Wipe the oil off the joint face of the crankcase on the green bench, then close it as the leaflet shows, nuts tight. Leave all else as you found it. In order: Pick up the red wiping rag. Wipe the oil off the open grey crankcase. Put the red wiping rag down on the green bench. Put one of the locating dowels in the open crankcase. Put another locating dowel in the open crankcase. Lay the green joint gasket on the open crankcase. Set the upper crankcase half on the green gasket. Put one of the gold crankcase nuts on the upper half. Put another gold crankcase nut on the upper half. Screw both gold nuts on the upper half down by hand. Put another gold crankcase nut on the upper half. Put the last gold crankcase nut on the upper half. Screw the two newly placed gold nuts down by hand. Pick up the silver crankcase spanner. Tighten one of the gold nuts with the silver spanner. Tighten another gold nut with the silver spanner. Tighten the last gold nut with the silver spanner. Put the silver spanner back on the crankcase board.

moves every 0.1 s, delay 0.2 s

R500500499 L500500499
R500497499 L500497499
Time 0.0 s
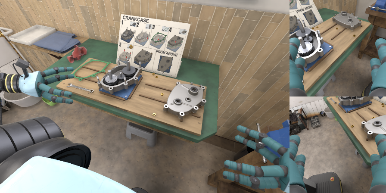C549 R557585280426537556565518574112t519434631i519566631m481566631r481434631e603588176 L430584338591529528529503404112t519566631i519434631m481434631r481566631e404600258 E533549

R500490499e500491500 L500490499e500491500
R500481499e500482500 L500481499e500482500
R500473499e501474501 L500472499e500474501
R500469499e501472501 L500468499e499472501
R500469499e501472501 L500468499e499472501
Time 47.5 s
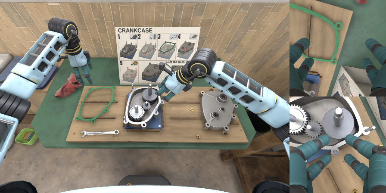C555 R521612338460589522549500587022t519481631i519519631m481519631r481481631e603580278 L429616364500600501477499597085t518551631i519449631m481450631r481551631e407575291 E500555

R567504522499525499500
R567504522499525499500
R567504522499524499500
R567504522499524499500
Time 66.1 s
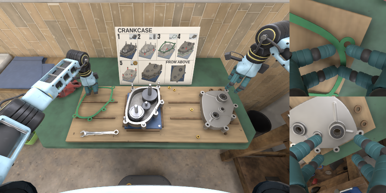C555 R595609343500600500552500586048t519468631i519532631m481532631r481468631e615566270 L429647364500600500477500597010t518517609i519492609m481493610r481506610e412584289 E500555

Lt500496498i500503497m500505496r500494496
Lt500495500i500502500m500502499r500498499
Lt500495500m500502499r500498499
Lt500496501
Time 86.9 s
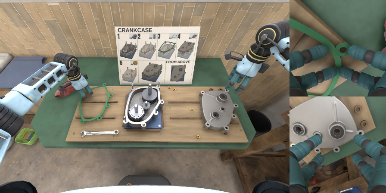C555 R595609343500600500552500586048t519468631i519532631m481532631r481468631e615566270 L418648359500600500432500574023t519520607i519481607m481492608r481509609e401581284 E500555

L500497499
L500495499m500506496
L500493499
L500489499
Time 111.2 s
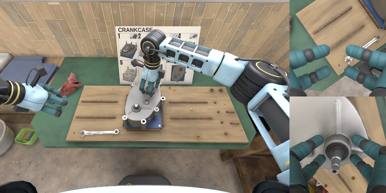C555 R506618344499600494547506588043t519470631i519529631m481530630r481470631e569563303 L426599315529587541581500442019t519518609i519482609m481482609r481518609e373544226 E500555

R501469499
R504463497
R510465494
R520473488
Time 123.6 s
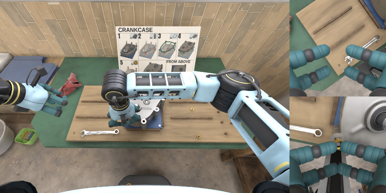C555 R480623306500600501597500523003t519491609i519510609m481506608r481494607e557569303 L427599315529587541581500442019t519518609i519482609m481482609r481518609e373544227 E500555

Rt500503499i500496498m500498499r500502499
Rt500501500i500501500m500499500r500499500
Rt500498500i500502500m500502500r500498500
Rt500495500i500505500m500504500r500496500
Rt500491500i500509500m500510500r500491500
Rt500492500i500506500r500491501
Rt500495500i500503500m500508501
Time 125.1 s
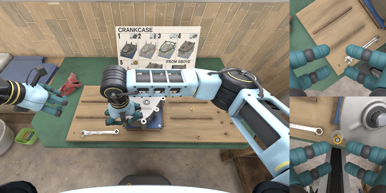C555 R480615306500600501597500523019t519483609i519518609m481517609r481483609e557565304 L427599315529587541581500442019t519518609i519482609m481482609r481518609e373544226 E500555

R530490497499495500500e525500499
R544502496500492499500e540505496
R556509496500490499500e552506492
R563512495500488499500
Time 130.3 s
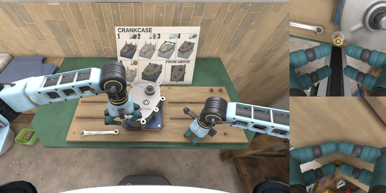C555 R555647301500600500575500567000t519493608i519506608m481509609r481490609e618569265 L479619305501600491598501522017t519517609i519483609m481483609r481517609e405570293 E500555

R499497499t500501500i500499499m500497498r500503498
R499494499t500502499i500496498m500495497r500505497
R499486499t500503499i500496497m500494496r500506496
R499474499i500496497
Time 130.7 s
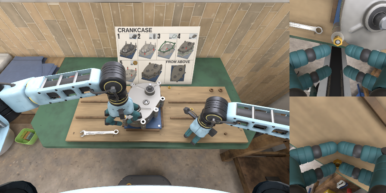C555 R555646301500600500575500566000t519493608i519506608m481509609r481490609e618568265 L479619305502600492598500522017t519517609i519483609m481483609r481517609e404570292 E500555

R499459499t500500501i500501500m500498499r500502499
R500446499
R500438500e506477498
R499435500
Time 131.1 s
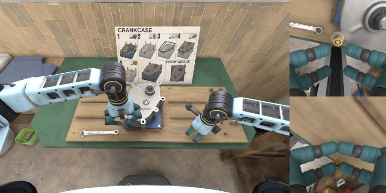C555 R555635301500600500575500566000t519493608i519507608m481509609r481490609e619564263 L479619305502600492598500522017t519517609i519483609m481483609r481517609e404570292 E500555

R496440504499501500500t500501498i500497498m500496497r500504497
R492448509499502500500t500502498i500495497m500494496r500506496 L499500499
R484463522499504500500
R477477534499507500500t500499500i500500501m500498499r500502499
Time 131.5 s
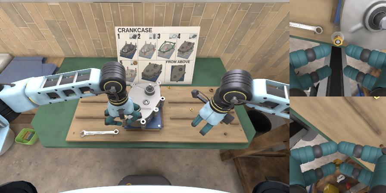C555 R554614303500600500575500566000t519493608i519506607m481509609r481490609e620558264 L479619306502600492598500522017t519517609i519483609m481483609r481517609e404570293 E500555

R469489545499509500500i500501501
R465495551500511500500
R462498554501511500500
R461499555501511500500t500502499i500498498m500496497r500504497
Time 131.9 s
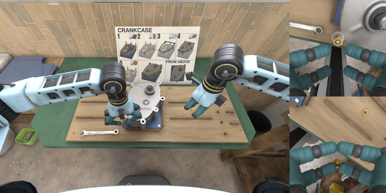C555 R545608316500600499581501558000t519492608i519507608m481509609r481490609e611559279 L479619305502600492598500522017t519517609i519483609m481483609r481517609e404570292 E500555

R461500555501511500500t500503499i500496497m500494496r500506496
R461499556502512500500
R462500556502512500500t500501499i500498498m500496497r500504497
R462500556502511500500t500499501i500501501m500498499r500502499
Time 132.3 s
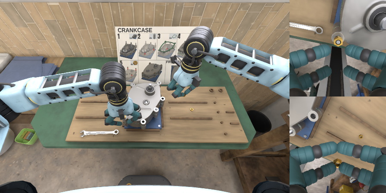C555 R532608336500600498588501547000t519493608i519506607m481509609r481490609e595560293 L479619305502600492598500522017t519517609i519483609m481483609r481517609e404570292 E500555

R464499553502510500500
R467500548502510500500
R475503537503508500500t500501499i500499499m500497498r500503498
R483509525503505500500t500503498i500496497m500495496r500505496
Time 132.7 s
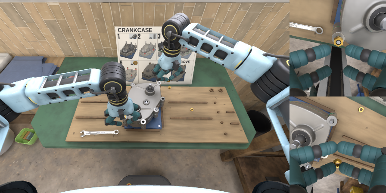C555 R520608354500600497593501535000t519492609i519507608m481509609r481490609e575559302 L479619305502600492598500522017t519517609i519483609m481483609r481517609e405570292 E500555

R491516513503503500500m500494496r500506496
R497522505i500496497
R500523501t500499500i500501500m500498499r500502499
R501520500
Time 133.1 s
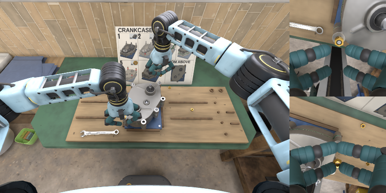C555 R516613361500600499595500531000t519493608i519506607m481509609r481490609e567559304 L479619305502600492598500522017t519517609i519483609m481483609r481517609e405570292 E500555

R501512499
Rt500501500i500499499m500497498r500503498
Rt500502498i500496497m500495496r500505496
Rt500503498i500495497m500494496r500506496
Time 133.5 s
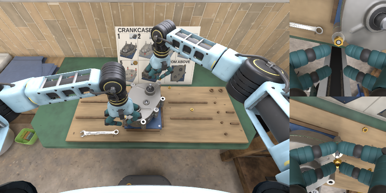C555 R516618361500600500595500531000t519493608i519507608m481509609r481490609e567562303 L479619305502600492598500522017t519517609i519483609m481483609r481517609e405570292 E500555

hold
R500499499t500499501i500501501m500498499r500502499
Ri500501501
R500501499 L500501499
R500504499 L501504499
R500507499t500502499i500498498m500496497r500504497 L501507499
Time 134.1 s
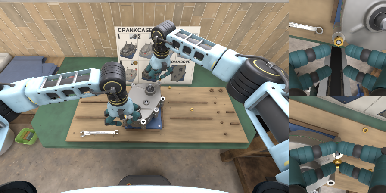C555 R516618361500600500595500531000t519492608i519507608m481509609r481490609e566562303 L479619305502600492598500522017t519517609i519483609m481483609r481517609e405570292 E500555

R500507499t500503498i500496497m500494496r500506496 L501510499501499500500
R500506499 L501511499
R500505499t500501499i500498499m500496497r500504497 L501510498
R500505499t500499501i500501501m500498499r500502499 L501508499
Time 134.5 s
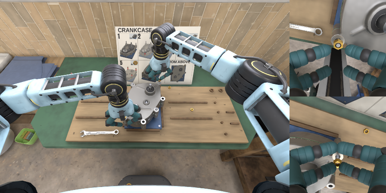C555 R515621361500600500595500531000t519493607i519506607m481509609r481490609e566563303 L480622305502600492597500523017t519517609i519483609m481483609r481517609e405571291 E500555

R500505499
R500504499
Rt500501499i500499499m500497497r500503498
Rt500503498i500496497m500494496r500505497
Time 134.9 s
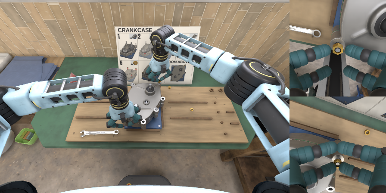C555 R515623362500600500595500531000t519492608i519507608m481509609r481490608e565563303 L480625305502600492597500523017t519517609i519483609m481483609r481517609e405572291 E500555

Rt500504498i500495497m500494496r500505497
Rm500494496
Rt500500501i500500501m500498499r500499501
R499499498i500501501m500499500r500497502
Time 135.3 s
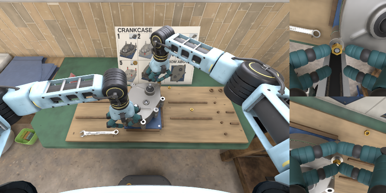C555 R515623362500600500595500531000t519494608i519506607m481508608r481495606e565563303 L480625305502600492597500523017t519517609i519483609m481483609r481517609e404572291 E500555

Rt500495501i500505501m500503500r500494502
Rt500492501i500509501m500507501r500491502
Rt500491500i500509500m500508500r500491501
hold
Ri500504500m500504500
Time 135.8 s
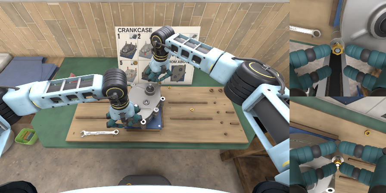C555 R515623361500600500595500531008t519488609i519511609m481512609r481488608e565564303 L480625305502600492597500523017t519517609i519483609m481483609r481517609e405572291 E500555

hold
hold
hold
R501498499
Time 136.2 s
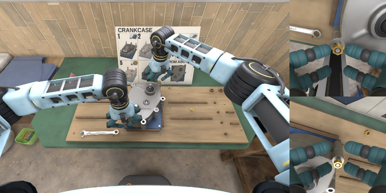C555 R515623361500600500595500531017t519483609i519517609m481517609r481483609e565564303 L480625305502600492597500523017t519517609i519483609m481483609r481517609e405572291 E500555

hold
hold
R500499498
R500499498
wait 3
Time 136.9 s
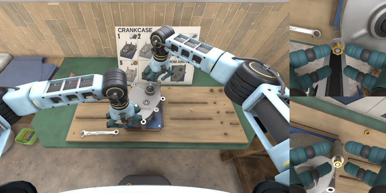C555 R515622361500600500595500531017t519483609i519517609m481517609r481483609e566563303 L480625305502600492597500523017t519517609i519483609m481483609r481517609e405572291 E500555

hold
R501499498
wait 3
R500502498502500501500
R499504499504500501500
R500505499506499502500
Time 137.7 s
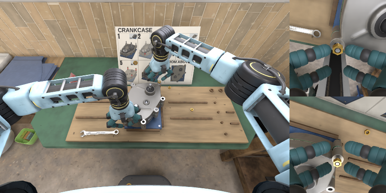C555 R515623361500600500595500531017t519483609i519517609m481517609r481483609e566563303 L480625305502600492597500523017t519517609i519483609m481483609r481517609e405572291 E500555

R500505499506499502500
hold
hold
R500500499501500500500
